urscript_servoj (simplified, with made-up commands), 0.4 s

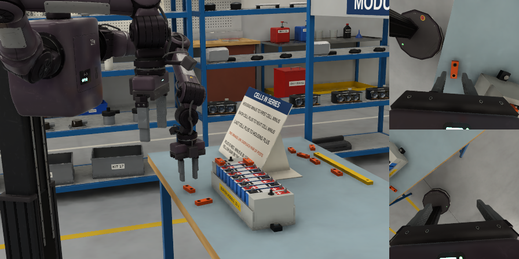R joints 152 54 -147 101 -84 31 121, 455 -379 365, 0 0 -100, 0 -100 0, 110. L joints 83 49 -115 112 -62 -16 101, 375 202 52, 0 0 -100, 75 66 0, 38. Torso joints 861. Base. Camera 808 -1437 638, -23 94 -24, 97 23 -3
right: servoj([2.6604, 0.9474, -2.5685, 1.7564, -1.4603, 0.5327, 2.1088])
right: rq_move(0)
left: servoj([1.4412, 0.8613, -2.0126, 1.9560, -1.0880, -0.2756, 1.7708])
left: rq_move(167)
set_torso([0.861])
set_base([0.000, 0.000, 0.0000])

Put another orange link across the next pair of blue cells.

left: servoj([1.3649, 0.8248, -2.0330, 1.8684, -1.0095, -0.3057, 1.7047])
set_base([0.000, 0.000, -0.0003])
